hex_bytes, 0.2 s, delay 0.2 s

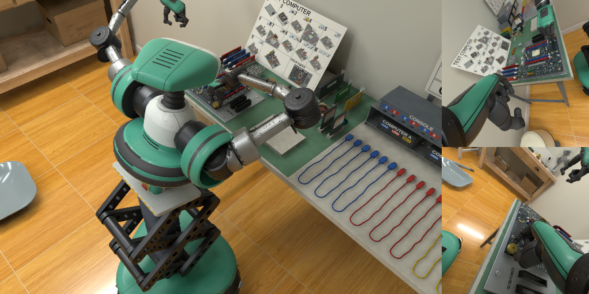R -26 1078 1217, 0 100 1, -60 -1 80, 2, tips 4 37 122, 17 63 126, 7 45 62, -10 43 56, -22 42 51. L -200 942 1564, 0 100 0, -94 0 33, 22, tips 17 -21 106, 17 -72 108, 6 -44 74, -10 -41 66, -21 -39 59. Base. Camera 1964, -1 74 67, 100 1 0

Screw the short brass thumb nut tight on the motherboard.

800800800800800800FFF800800800800800800800800800800800800800800800800800800800800800C508008008008008008008008008008008008008008008007FC7FE800
